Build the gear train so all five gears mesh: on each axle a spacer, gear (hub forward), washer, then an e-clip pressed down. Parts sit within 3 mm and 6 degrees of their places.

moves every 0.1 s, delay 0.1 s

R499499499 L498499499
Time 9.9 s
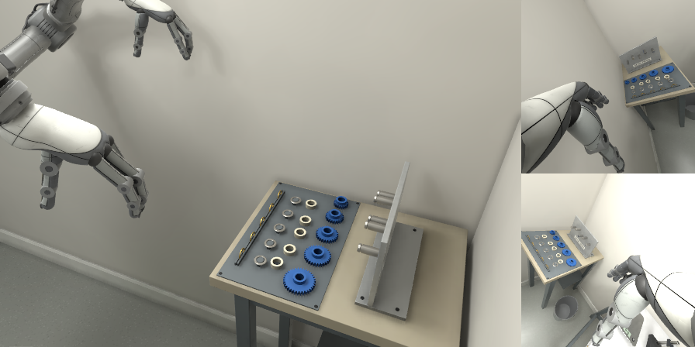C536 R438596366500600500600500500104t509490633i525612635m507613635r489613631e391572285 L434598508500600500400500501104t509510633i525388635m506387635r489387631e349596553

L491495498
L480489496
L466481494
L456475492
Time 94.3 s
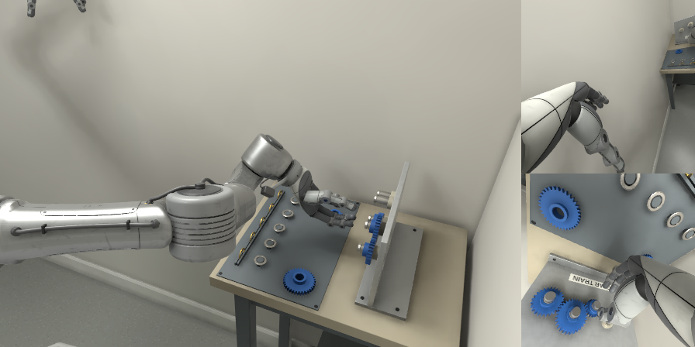C536 R542664436591508459507594534038t514524634i526578635m507578635r489543570e472612371 L363580540500600500413500450104t509510633i525388635m506387635r489387631e279589550

R477500488516506523500
R478503484516506523500
R480504481516506523500
R481505479516505524500
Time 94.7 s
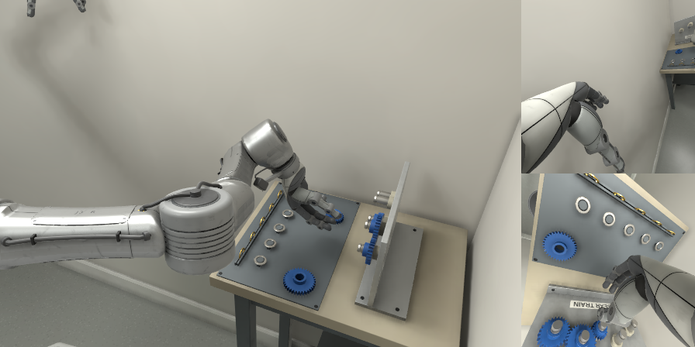C536 R532666433581542458484584552038t514524634i526578635m507578635r489543571e472608361 L363580540500600500413500450104t509510633i525388635m506387635r489387631e279589549

R482506476516505524500
R484507474516505524500
R486509473516506524500
R488510474516506524500
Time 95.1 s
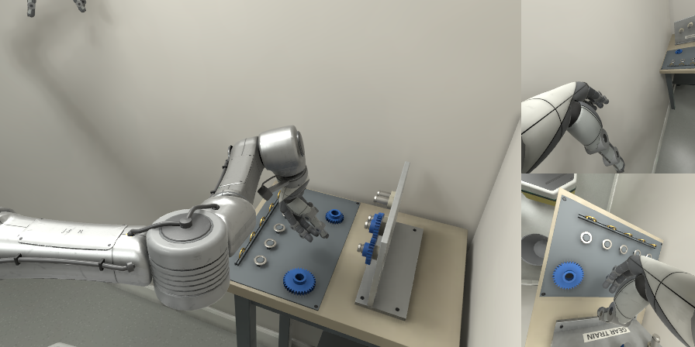C536 R524670425559573466464562570038t514524634i526578635m507578635r489543571e470608347 L363580540500600500413500450104t509510633i525388635m506387635r489387631e279589549

R490510475516506524500
R492511477516506524500
R494511479516506523500e496510484
R496512481515505522500
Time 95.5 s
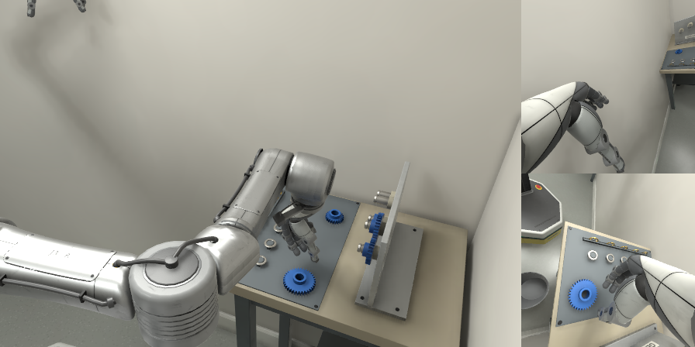C536 R518675416529594481454531583038t514524634i526578635m507578635r489543571e468611335 L363580539500600500413500450104t509510633i525388635m506387635r489387631e279589549

R497511486513504519500
R498511490510503515500
R499507495506502509500
hold
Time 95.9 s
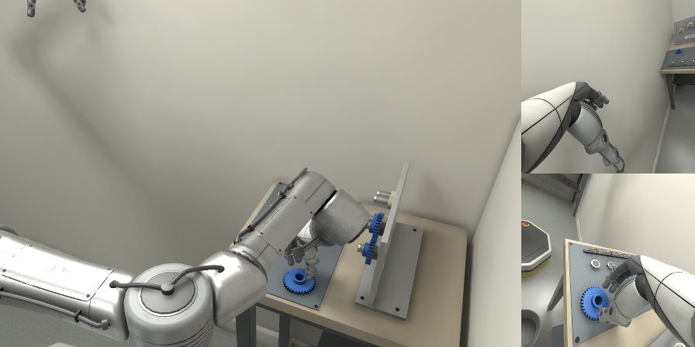C536 R516681411503600498455503589038t514524634i526578635m507578635r489543571e467617332 L363580539500600500413500450104t509510633i525388635m506387635r489387631e279589549

hold
hold
R500507499i500499500m500498500
R500514499499501500500t501504500i500496500m500495500
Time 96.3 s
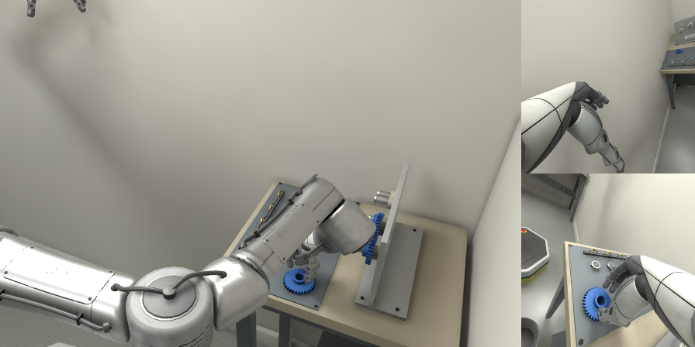C536 R516681411500600500455500590038t514524634i526578635m507578635r489543571e467618332 L363580539500600500413500450104t509510633i525388635m506387635r489387631e279589549

R500514500t501507500i500492500m500495500
R500508500t501509501i500496500m500495500
Rt500503500i500496500m500495500
Rt500499500i499500500m500499500
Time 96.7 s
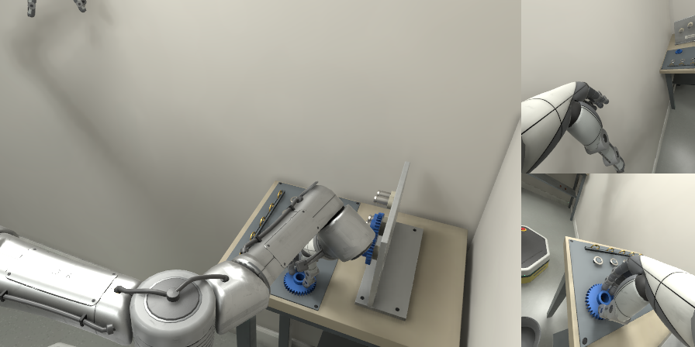C536 R516686411499600499456500590026t515530634i526572635m507572635r489543571e467620333 L363580539500600500413500450104t509510633i525388635m506387635r489387631e279589549

Rt500507498i499495499m500497498r500500499
R499501499t501517495i499492498m500494497r500500497
Rt502522493i499490497m500491496
Rt502520493i499490497r500500497
R499499500t501520494i498489497m500490497r500500497
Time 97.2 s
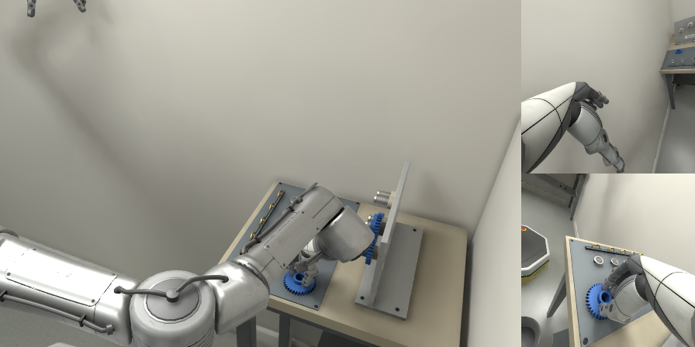C536 R516687411500600500456500590022t516532634i526570635m507570635r489543568e467620333 L363580539500600500413500450104t509510633i525388635m506387635r489387631e279589549

R499495500t501520494r500500497
R499490500500500498500t501520494r500500497
R501485503497499493500t501521493r500501497
R503484507493498488500t501520493r500501497
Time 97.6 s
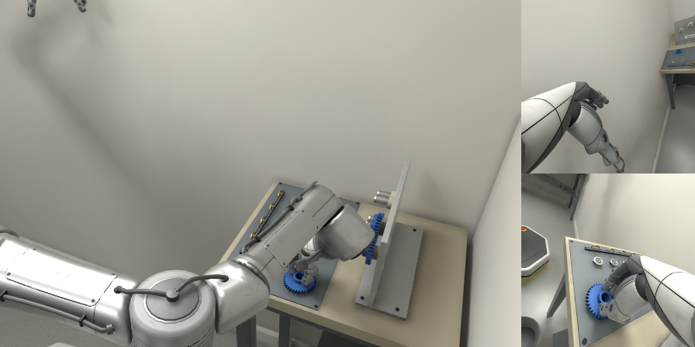C536 R516685411500600499456501590022t516532634i525570635m507569635r489544565e467620332 L363580540500600500413500450104t509510633i525388635m506387635r489387631e279589549

R506482515489498481500t501520493
R509481521486497475500t501520493r500501498e505479515
R513480526485497473500t501520494e507481523
R517480529485497472500t501520494r500501499e508484531
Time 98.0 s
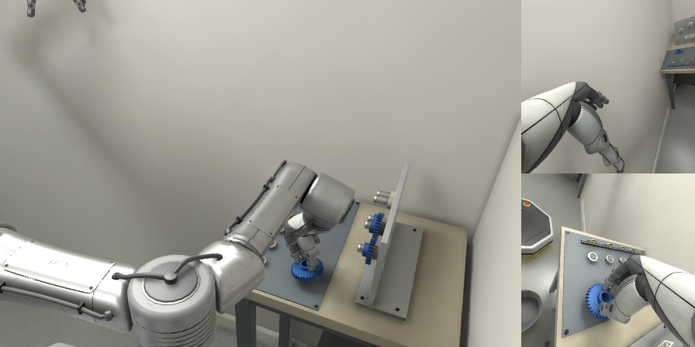C536 R520679416524596486457524587022t516532633i525570635m507570635r489545561e468613335 L363580539500600500413500450104t509510633i525388635m506387635r489387631e279589549

R521480533485497472500t501520494r500501499
R523480535485496472500t501520494
R525481535485496472500t501520493
R525482534485496471500t501520493
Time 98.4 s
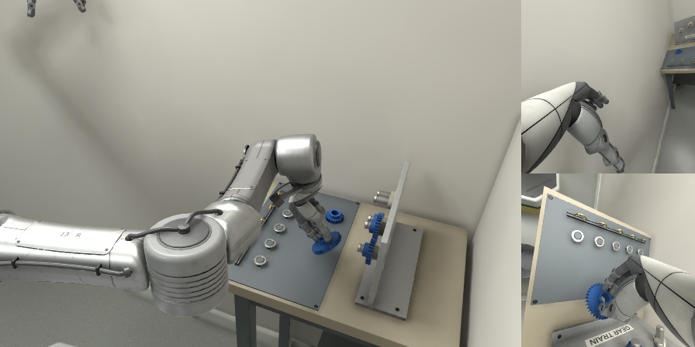C536 R530670428558575469468556576022t516532634i525570635m507570635r489546560e471608349 L363580540500600500413500450104t509510633i525388635m506387635r489387631e279589549

R525484532485497471500t501520493i499489497
R525486529485497471500t501520494
R524489524485496471500t501520494m499490496
R522492518485496472500t501520494
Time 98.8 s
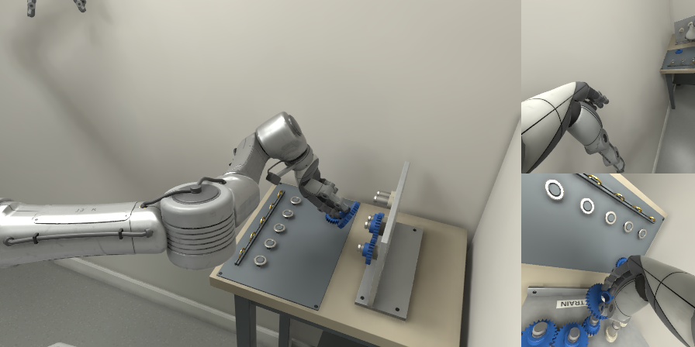C536 R541663440582540460492579561021t516532634i526570635m507570635r489546560e472608367 L363580540500600500413500450104t509510633i525388635m506387635r489387631e279589549

R519495511487497476500t501520494
R516497505490498482500t501520493
R509498501494499490500t501520493
R503500499498499496500t501520494
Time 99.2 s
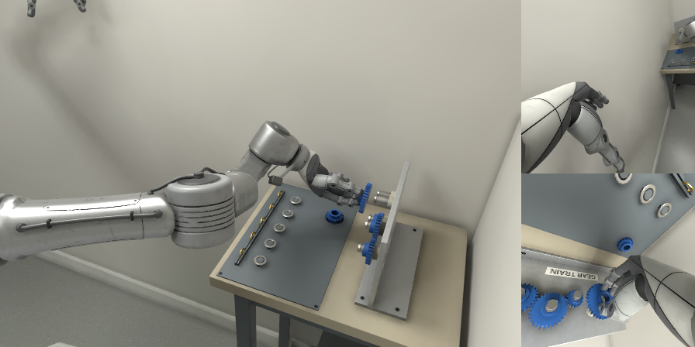C536 R550659446591504459517587546021t516532634i526570635m506569635r489546560e471613379 L363580540500600500413500450104t509510633i525388635m506387635r489387631e279589549

Rt501520493e500499503
Rt501520493
Rt501520493
Rt501520493
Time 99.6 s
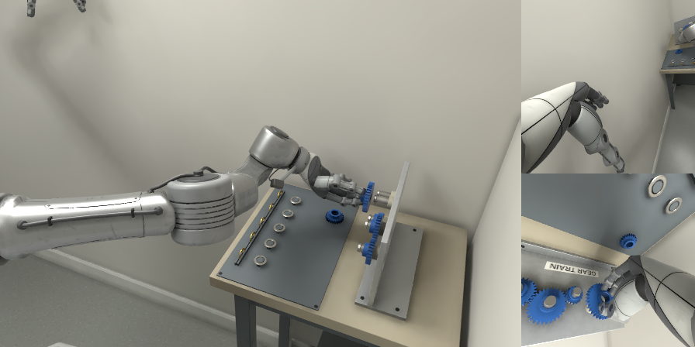C536 R551659446591500460520587544021t516533634i526570635m506570635r489546560e471613380 L363580540500600500413500450104t509510633i525388635m506387635r489387631e279589549

R502498497t501520493
R505497495t500520493
R506497494501499500500t500520493
R505499495t500520493
